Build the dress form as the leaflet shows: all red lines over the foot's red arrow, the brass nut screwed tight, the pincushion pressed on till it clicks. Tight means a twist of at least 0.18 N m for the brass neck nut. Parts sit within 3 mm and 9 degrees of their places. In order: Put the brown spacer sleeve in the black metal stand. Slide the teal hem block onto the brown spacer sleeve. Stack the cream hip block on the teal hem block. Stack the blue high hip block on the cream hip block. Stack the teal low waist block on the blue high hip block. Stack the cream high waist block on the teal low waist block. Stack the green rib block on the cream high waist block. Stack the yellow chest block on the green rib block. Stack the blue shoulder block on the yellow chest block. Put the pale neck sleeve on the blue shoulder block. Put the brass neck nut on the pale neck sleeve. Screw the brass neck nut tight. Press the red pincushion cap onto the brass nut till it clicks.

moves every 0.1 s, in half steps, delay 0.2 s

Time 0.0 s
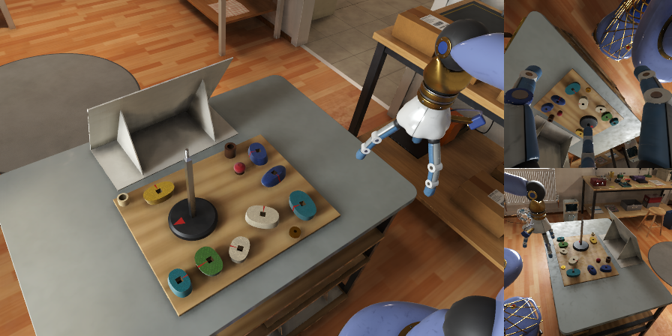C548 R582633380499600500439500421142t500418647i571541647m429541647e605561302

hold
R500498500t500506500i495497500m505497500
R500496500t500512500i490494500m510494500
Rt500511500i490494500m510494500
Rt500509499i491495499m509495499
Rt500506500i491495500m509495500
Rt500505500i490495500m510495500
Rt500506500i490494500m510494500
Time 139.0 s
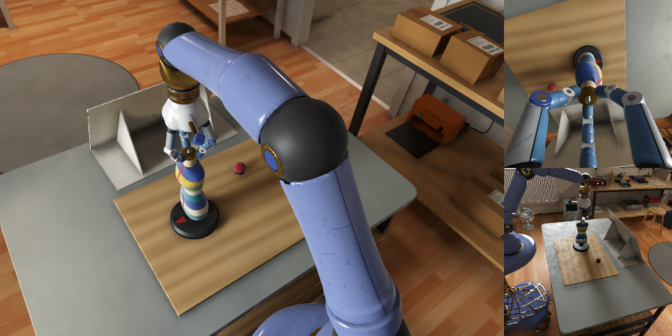C548 R473647393499600501401499513024t500479646i518510646m483509646e518573326

R498498500498622500500
R498498498500622500500
R498498498500622500500
R498498498500620500500e478508485
R498498500500620500500
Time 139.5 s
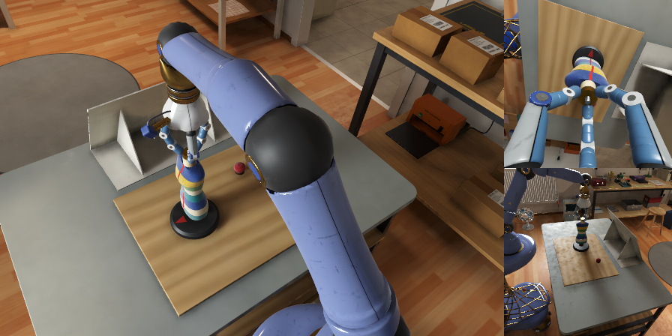C548 R473647393499600500477500597024t500480646i517510646m482510646e514575324

R498498500500622500500
R498498500500622500500
R498498498502622500500i492493496m510494496
R498498498502622500500
R498498500500622500500
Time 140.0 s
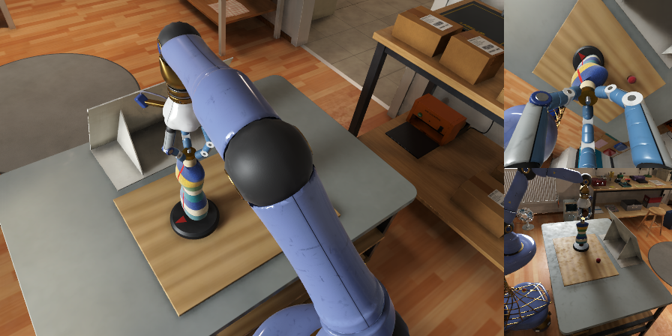C548 R473648393499600499568501574024t500480646i517511646m482510646e508577321

R498500500500620500500e469518488
R498500500500622500500
R498498500500622500500t500505498i492495496m506494496
R500498502500620500500t500502499i497498499m502498499
R500500500500612500500t500499500i500501500m499500500
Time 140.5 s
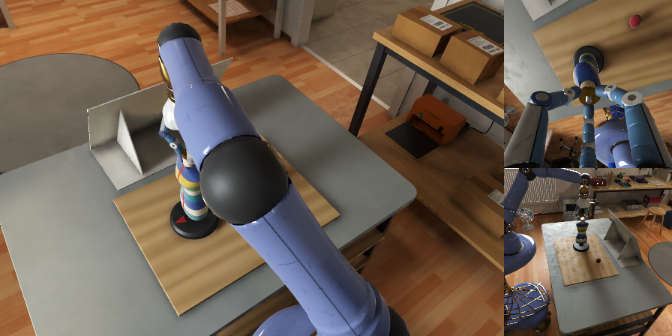C548 R473648393499600500593501463024t500480646i519510646m484511646e502580317

R500500500500574500500t500499500i501501500m498501500
Rt500498500m498501500
R500500500t500498500i501501500m497501500
Rt500495500i503503499m495502500
Ri504503499m495502500
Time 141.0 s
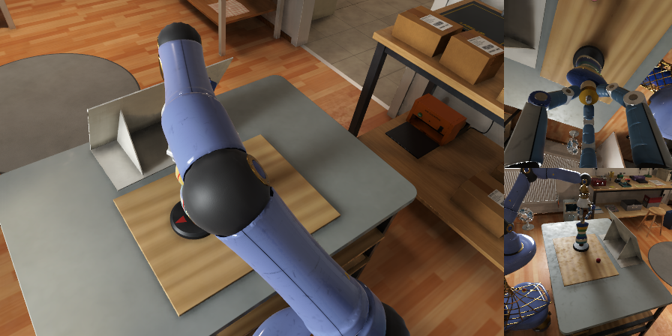C548 R473648393498600500552501415029t500478646i521511647m482512646e497584316

Rt500496500i503502500
R500500500500492500500
R500500500500452500500
R500500500500408500500
R502498500500384500500e521484509
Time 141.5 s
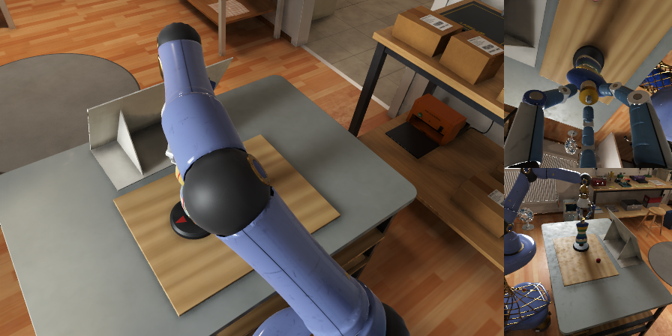C548 R473648393498600500557501418039t500473646i524514646m477514646e497584316

R502498500500380500500
R500500500500378500500
R500500500500380500500
R500498500502378500500
R500498500500378500500
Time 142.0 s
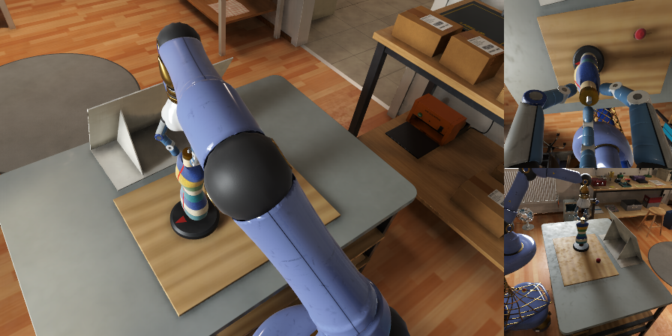C548 R473648393499600499600501507040t500472646i525514647m476514646e503580318

R502498500500380500500
R500500502500380502500
R500500500500380502500
R500498500500380500500e515494510
R500500500500378500500
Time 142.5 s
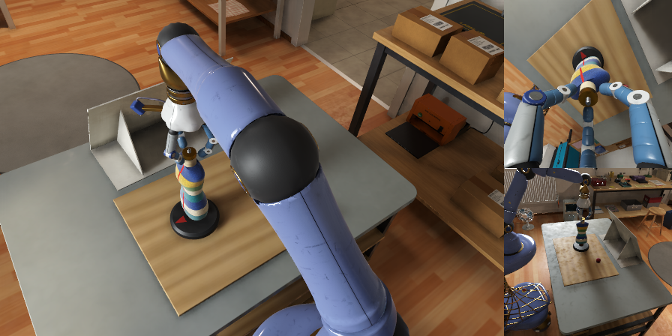C548 R473648393498600500540501592040t500472646i525514647m476514646e510576321

R500500500500378500500
R502500500500380500500
R500498500500380500500
R500500500500380500500
R500500500500378500500
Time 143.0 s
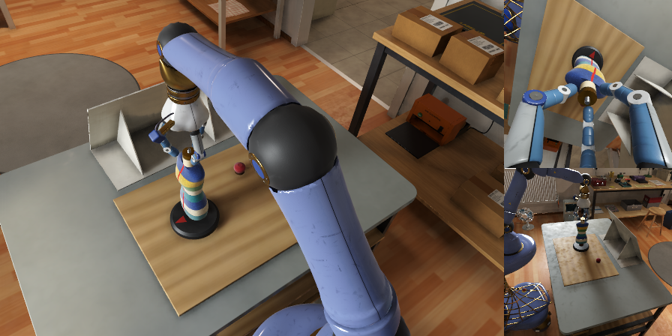C548 R473648393499600500438499578040t500472646i525514647m476514646e515574324

R502498500500378500500
R500498500500378500500
R500500500500380500500e509498505
R500500500500380500500
R500500500500380500500
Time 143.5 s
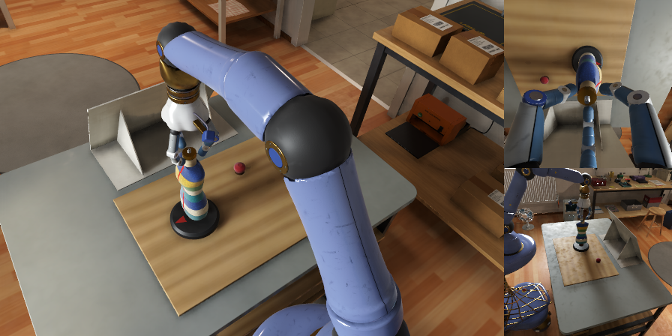C548 R473647393499600500402499481040t500472646i525514647m476514646e519573327

R500500500500378500500
R500500500502378500500
R500498500502378500500t500501500i498499500m501499500
R500498500500380500500t500507500i493496500m506496500
R500500500500388500500t500511500i490494500m509494500
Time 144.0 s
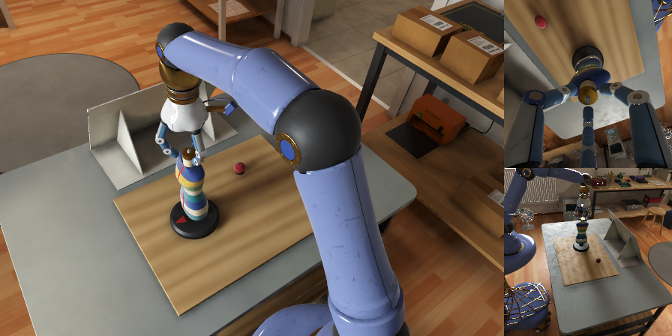C548 R473647393499600501471500404040t500472646i525514647m476514646e522573330

R500500500500428500500t500511500i489494500m510494500
R500498500500470500500t500499500i498499499m501499499
R500500500t500501498i495495496m503498497
Rt500503497i494494495m505498496
R500500500500510502500t500507497i491493495m507497497
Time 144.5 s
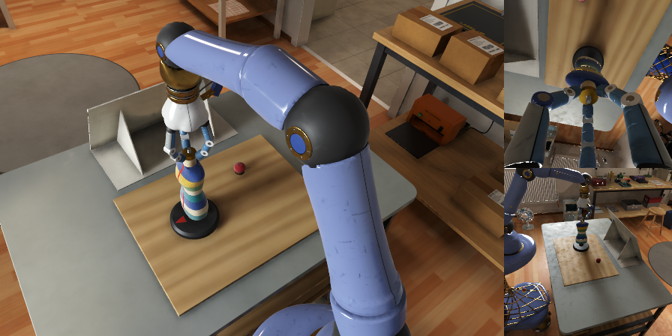C548 R473647393500600500536501407027t500479647i519512648m482510647e525573332

R500498500500550502500i492494496
R500498500500592500500t500506498
R498498500500616500500i491494496m507495497
R500498500500620500500t500507498i489494496e480502485
R500498498498620500500t500508497i488494495m508494497
